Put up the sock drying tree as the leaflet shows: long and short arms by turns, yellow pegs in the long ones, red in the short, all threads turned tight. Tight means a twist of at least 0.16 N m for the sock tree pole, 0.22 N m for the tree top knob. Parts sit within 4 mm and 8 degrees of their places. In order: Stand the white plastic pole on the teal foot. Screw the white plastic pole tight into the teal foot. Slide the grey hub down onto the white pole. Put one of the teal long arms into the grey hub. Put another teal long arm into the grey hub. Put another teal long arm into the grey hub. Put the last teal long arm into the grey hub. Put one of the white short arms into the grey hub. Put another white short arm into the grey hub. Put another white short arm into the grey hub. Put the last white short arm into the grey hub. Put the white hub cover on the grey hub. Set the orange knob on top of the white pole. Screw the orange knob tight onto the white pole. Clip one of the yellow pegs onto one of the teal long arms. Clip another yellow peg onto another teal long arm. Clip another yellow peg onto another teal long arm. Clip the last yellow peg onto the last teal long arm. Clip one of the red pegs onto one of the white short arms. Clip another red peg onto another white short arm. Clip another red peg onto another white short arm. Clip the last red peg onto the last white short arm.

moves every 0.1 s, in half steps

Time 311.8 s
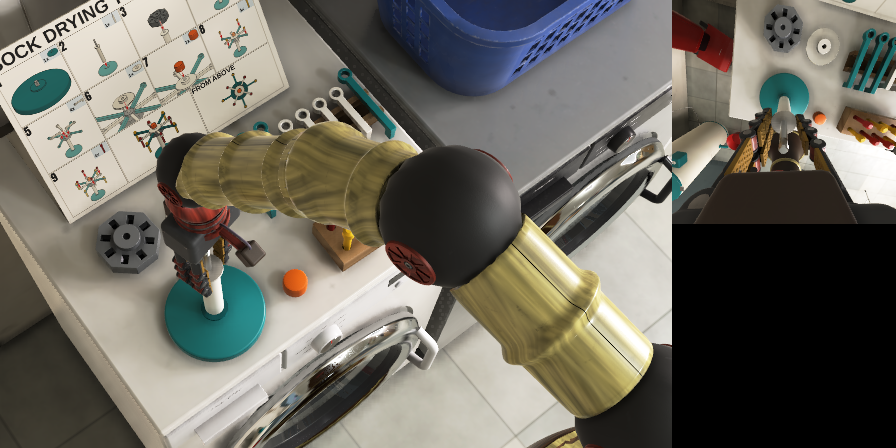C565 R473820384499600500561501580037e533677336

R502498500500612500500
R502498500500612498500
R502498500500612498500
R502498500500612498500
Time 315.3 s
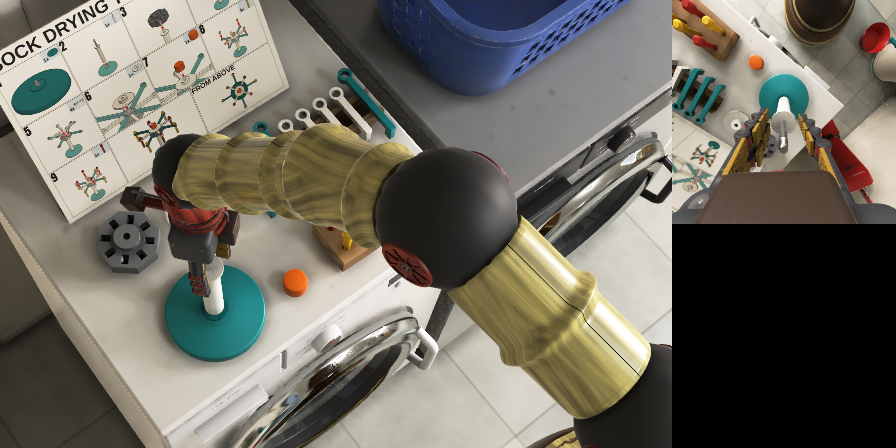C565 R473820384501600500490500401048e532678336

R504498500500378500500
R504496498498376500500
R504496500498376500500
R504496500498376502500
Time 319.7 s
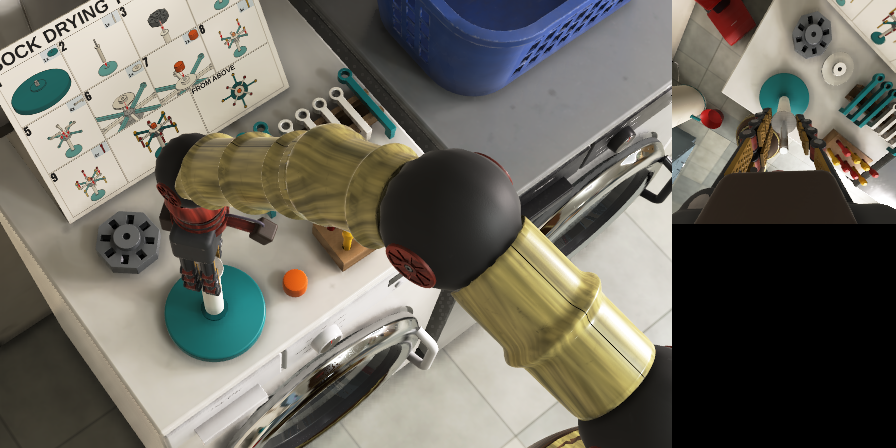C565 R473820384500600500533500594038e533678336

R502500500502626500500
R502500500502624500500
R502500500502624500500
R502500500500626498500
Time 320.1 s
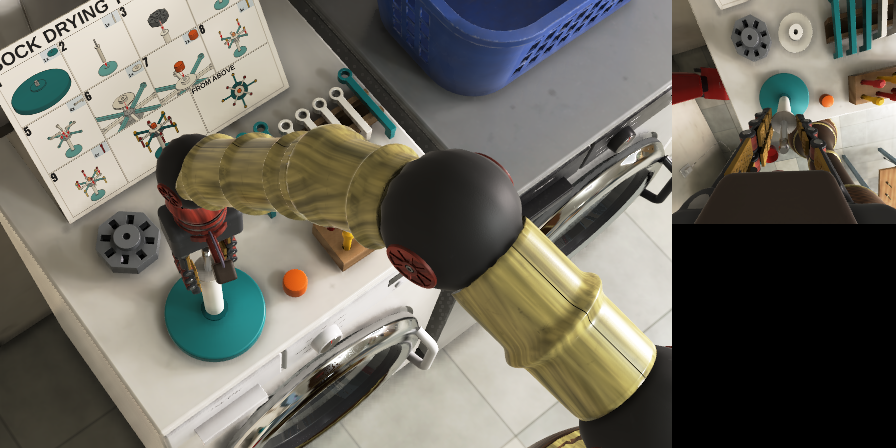C565 R473820384499600500594501533038e533678336

R502500500500626498500
R502500500500626498500
R502500500500624498500
R502500500500624498500
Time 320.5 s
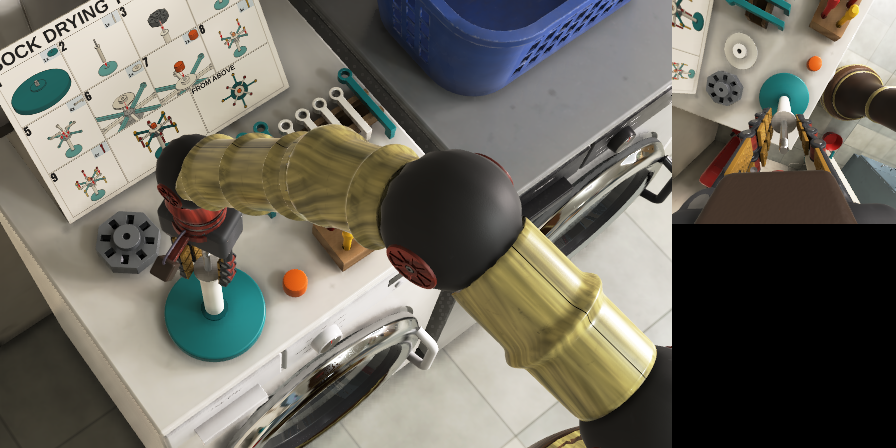C565 R473820384499600500584501446038e533678336

R502500500500626498500
R502500500500626498500
R502500500500624498500
R504500500500624498500
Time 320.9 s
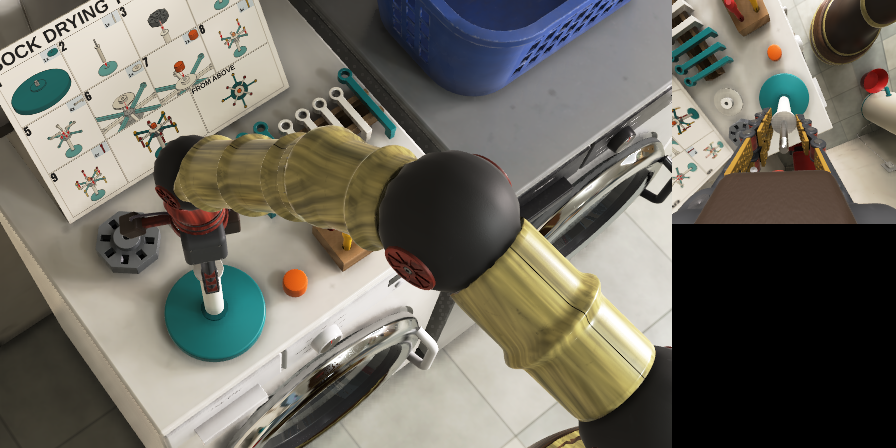C565 R473820384500600501522501402038e532678336

R504500500500618500500
R504500500500576500500
R502500500500530500500
hold
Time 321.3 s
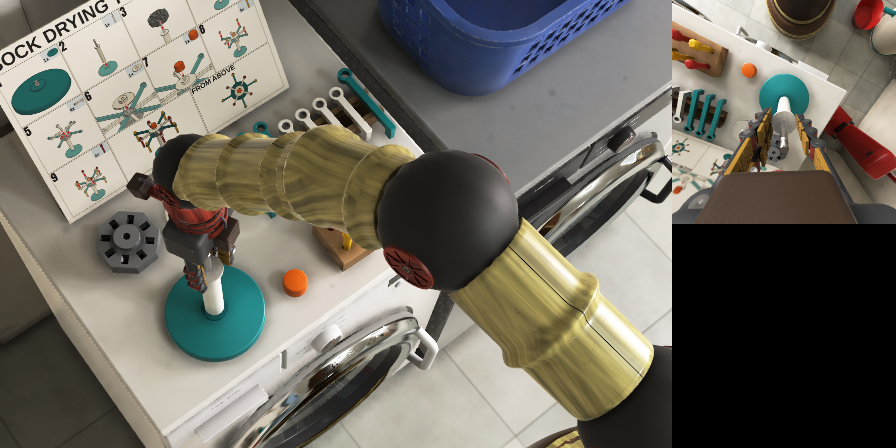C565 R473820384501600500457500410038e532678336

hold
R504500500500500500510
R504500500500500500509
hold
hold
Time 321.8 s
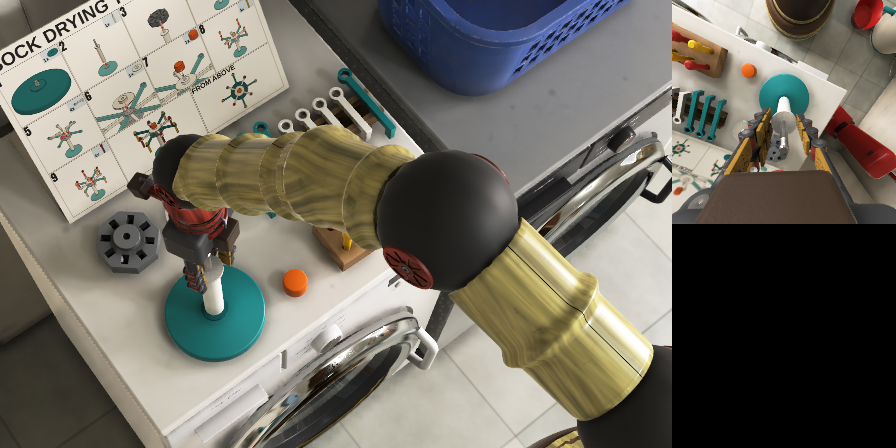C565 R473820384501600500456500410043e532678336

hold
hold
R502496498500492500500
R502496498500450500500
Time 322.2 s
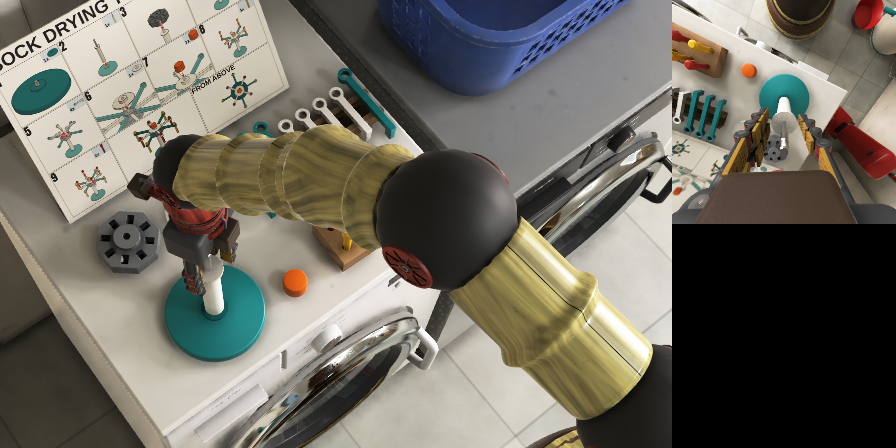C565 R473820384501600500458500409047e532678336

R502496500500404502500
R504496500500382502500
R504496500498378500500
R504496500498376500500
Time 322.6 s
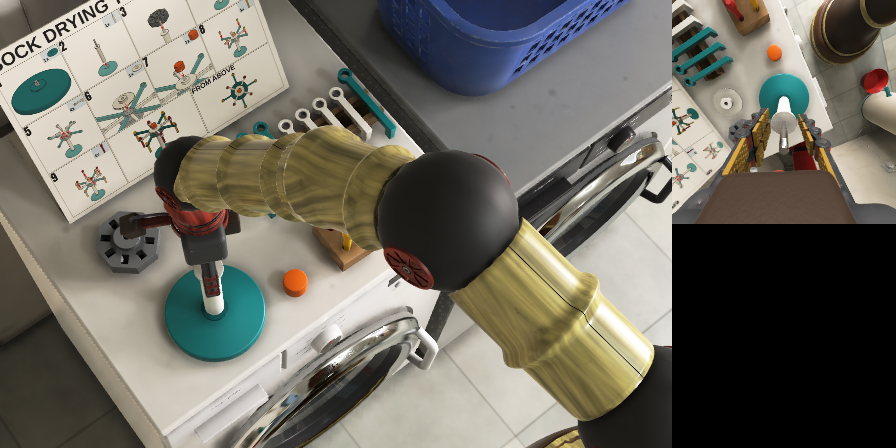C565 R473820383500600500533500406047e532678336

R502496500500374500500
R504498500500376500500
R504496498500376500500
R504496500498376500500
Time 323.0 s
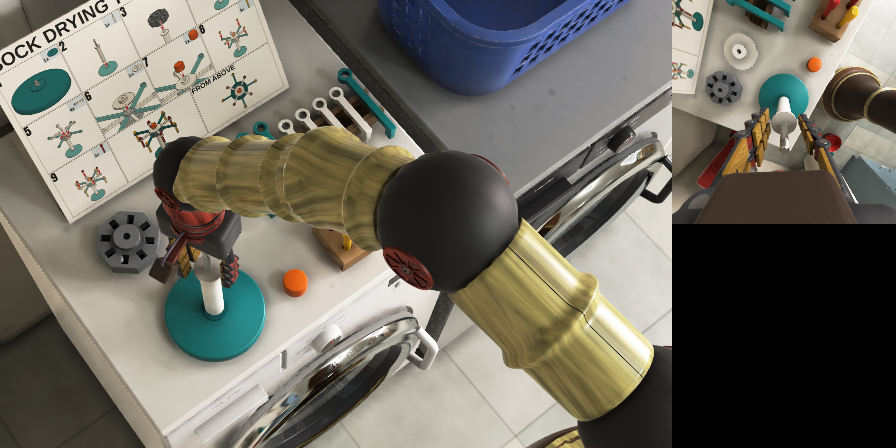C565 R473820383500600501594500467047e532678336

R502496500498376502500
R502498500498376502500
R504498500500376500500
R504496500500376500500
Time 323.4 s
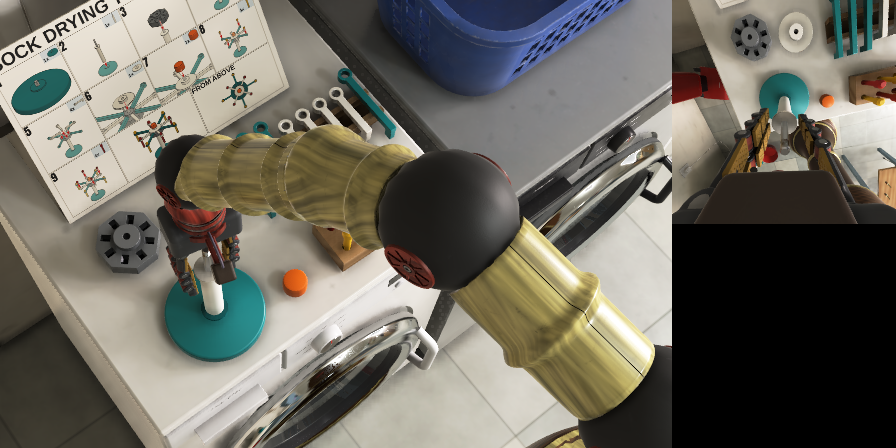C565 R473820383500600500590500544047e533678336

R502496500500376500500
R502496500500376502500
R502496500500376500500
R504496500500376500500
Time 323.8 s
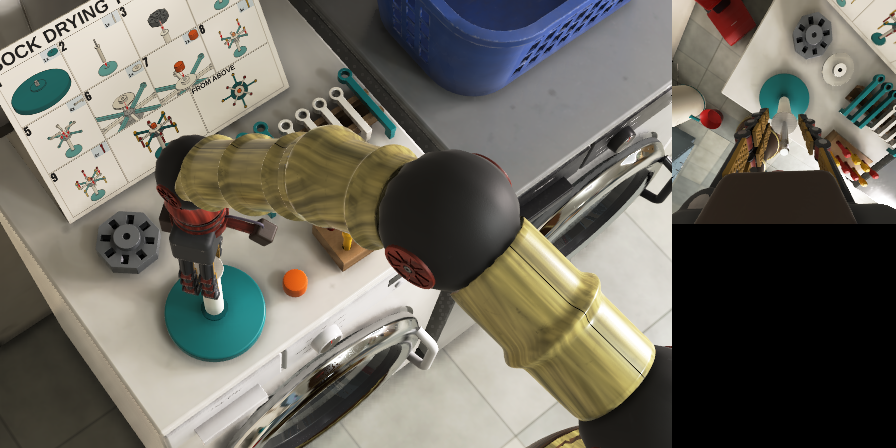C565 R473820384500600500511500599047e533678336

R502496500498376500500
R504496500498376500500
R502496500500376502500
R504496498500376502500
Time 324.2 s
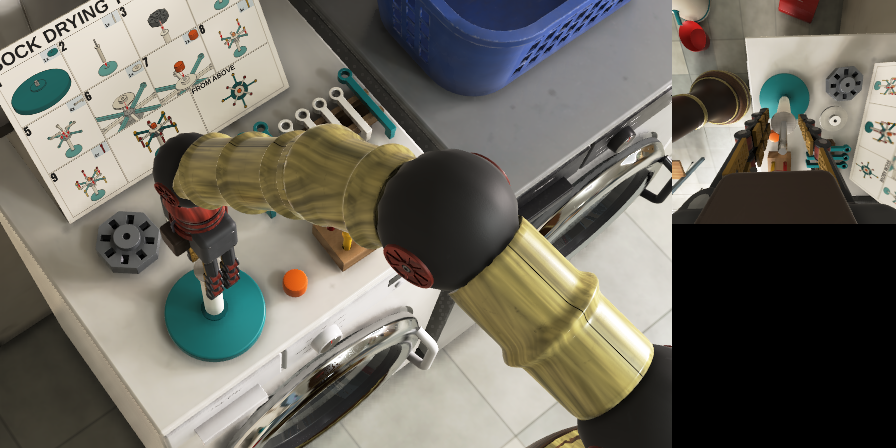C565 R473820384500600500429500571047e533678336

R504496498500376500500
R502496500500376500500
R502498500500376502500
R504498500498376502500
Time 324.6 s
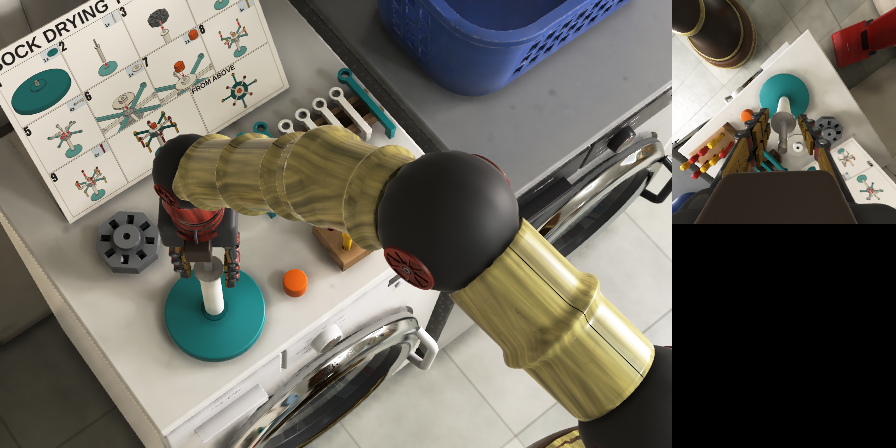C565 R473820384500600500401500489047e533678336

R504496500498384500486
R502496500500426500500
hold
hold
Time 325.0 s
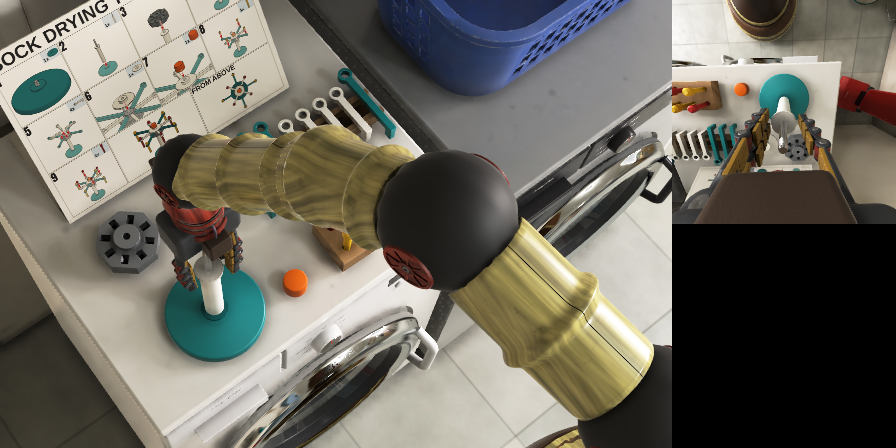C565 R473820383501600500421500438045e532678336

R504496500500500500500
hold
hold
R502496500500500500492
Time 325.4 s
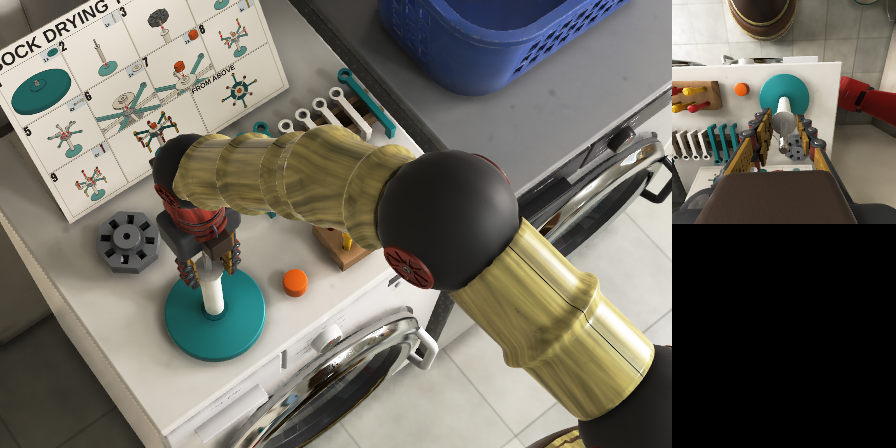C565 R473820384501600500421500438038e532678336

R502496500500508500500
R502498500500550500500
R502498500500596500504
R502500500500620500500
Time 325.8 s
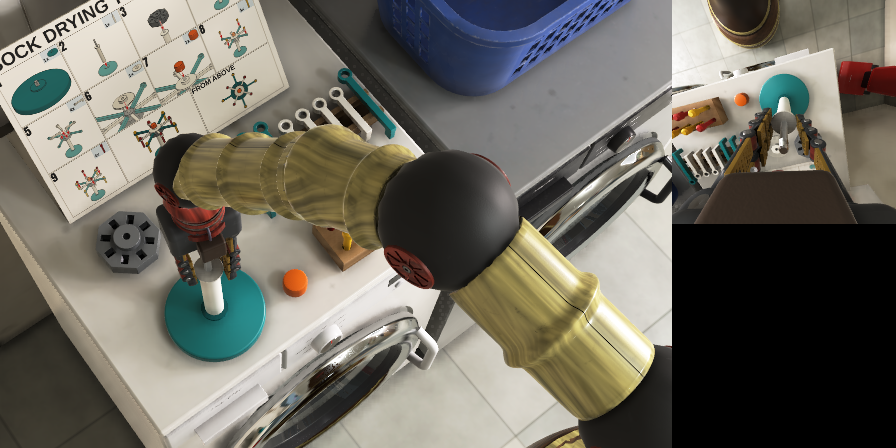C565 R473820384500600500405500468038e532678336

R502500500502624500500
R502500498502624500500
R502500500500624500500
R502500500500624500500
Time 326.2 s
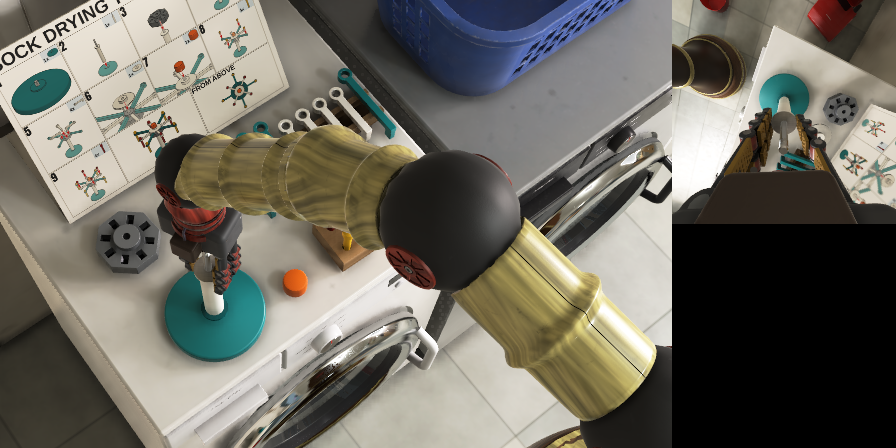C565 R473820384500600500416500554038e533678336

R502500500500624500500
R502500500500624500500
R502500500500624500500
R502500500500624498500
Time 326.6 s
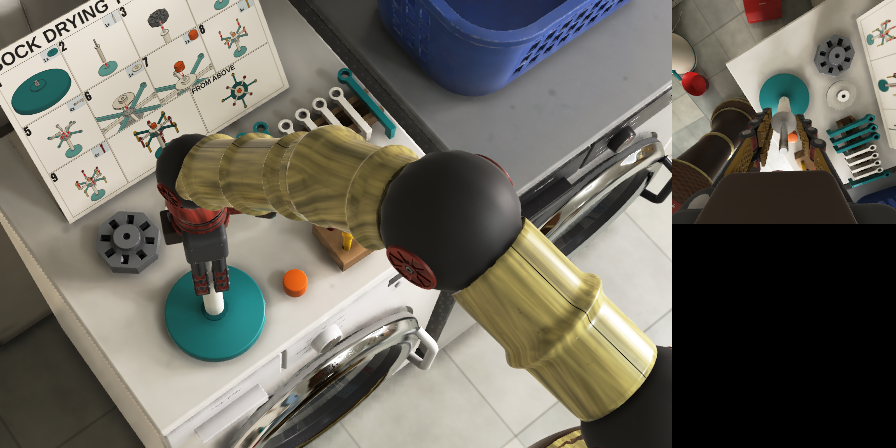C565 R473820384499600500490500599038e533678336

R502500500500624498500
R502500500500624500500
R502500500502624500500
R502500500502624500500
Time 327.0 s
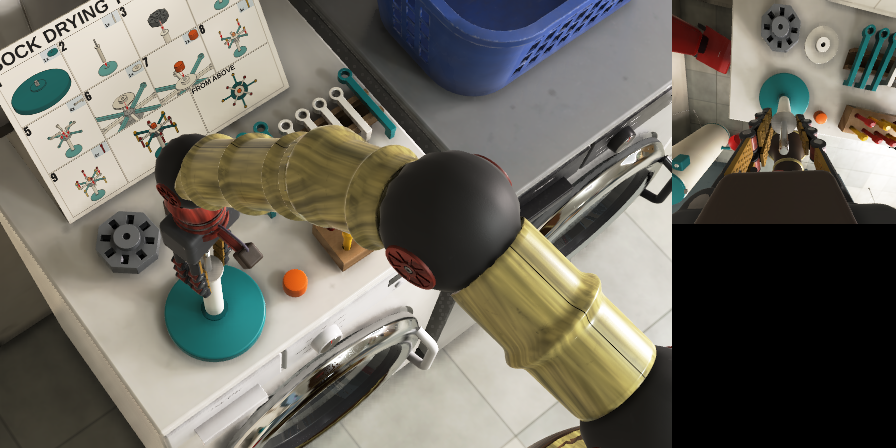C565 R473820384500600500571500570038e533679336

R502500500502624500500
R502500500502624498500
R502500500502624498500
R502500500502624498500
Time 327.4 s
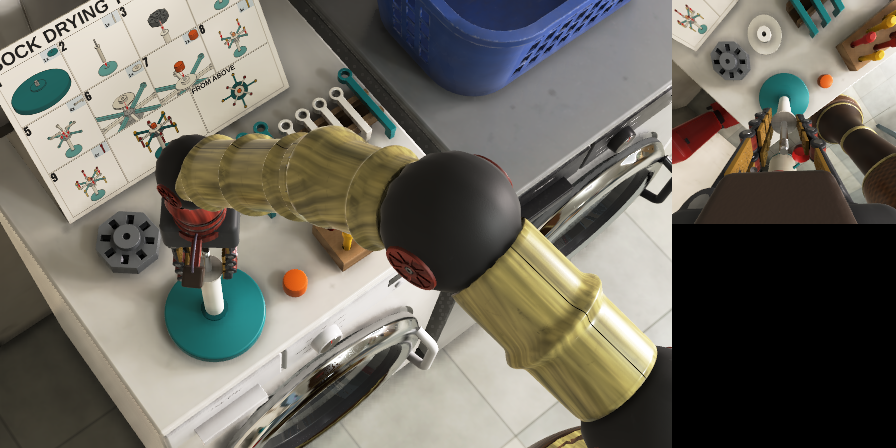C565 R473820384500600500599500488038e533679336

R502500500500624498500
R502500500500624498500
R502500500500624498500
R502500500500624498500
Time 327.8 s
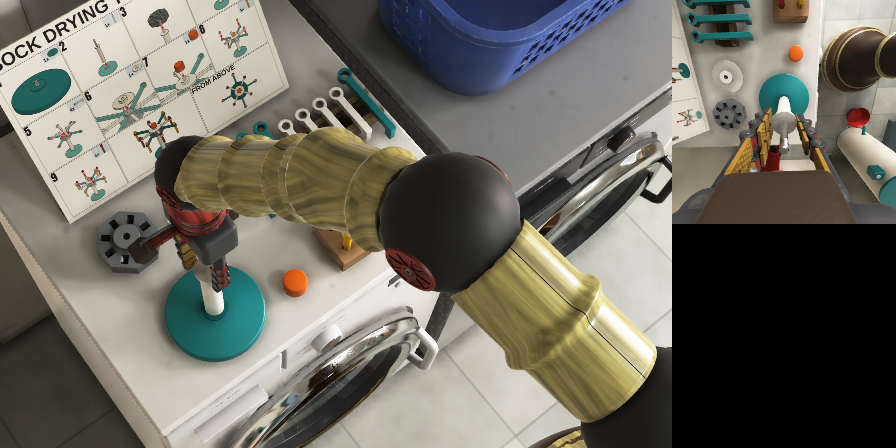C565 R473821384500600500553500415038e532679336

R502500500500624500500
R502498500500624500500
R502498500500616500500
R502498500500574500500
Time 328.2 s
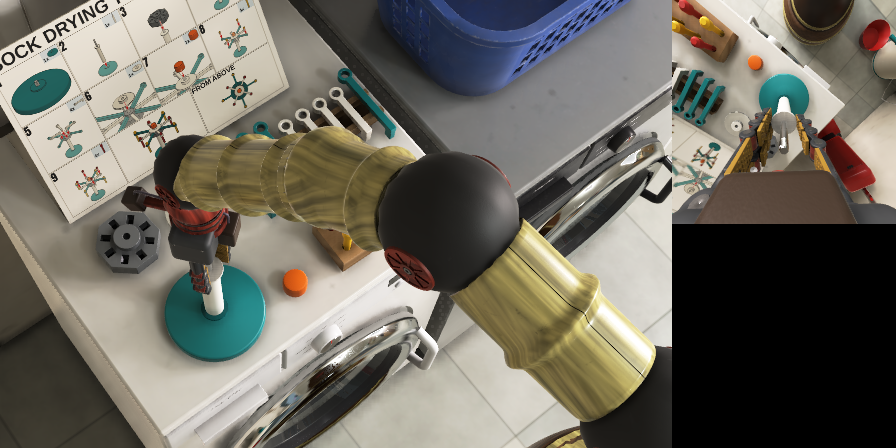C565 R473821384500600500468500405038e532679336

R502498500500528500500
hold
R502498500500500500500
hold
R502498500500500500510
R502498500500500500509
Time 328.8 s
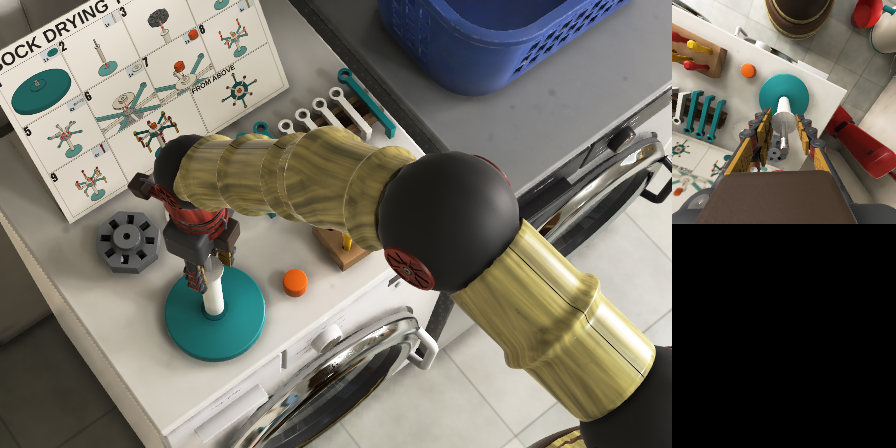C565 R473821384500600500456500410038e532679336

hold
R502498500500498500500
hold
hold
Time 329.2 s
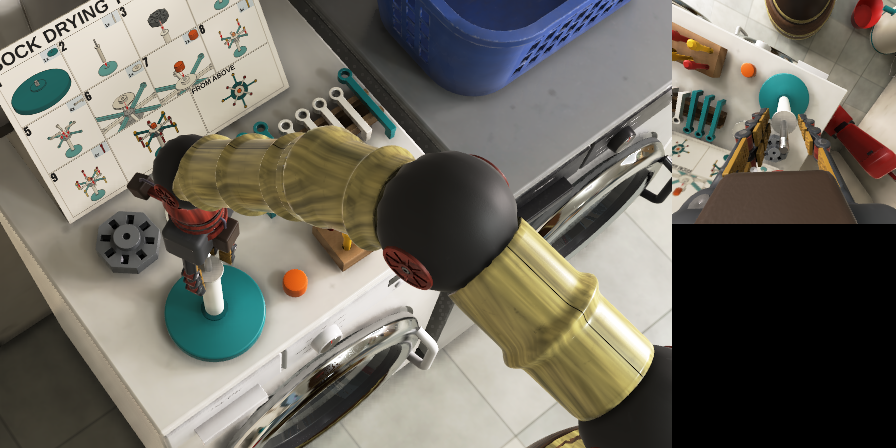C565 R473821384500600500456500410047e532679336

R504498498500492500500
R504496498500450500500
R504496498500404500500
R504496500500380500500
